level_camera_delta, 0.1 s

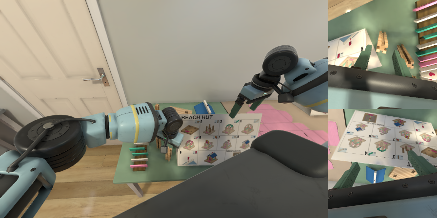R 336 323 331, 0 100 1, -93 1 -37, 110. L 26 513 268, 0 100 0, -86 0 51, 48. Base. Head -22 43. Camera 656, 0 69 73, 100 0 0

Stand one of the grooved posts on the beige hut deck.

R500500500 L501519500500500500500
